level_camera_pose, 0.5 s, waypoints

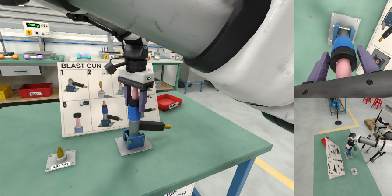R -28 210 454, 1 100 1, -76 0 65, 55. Base. Camera 373, 2 37 93, 100 -6 0
R493552363501600501424500565055 B500500500

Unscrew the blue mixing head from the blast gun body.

R493552363501600501439500579058
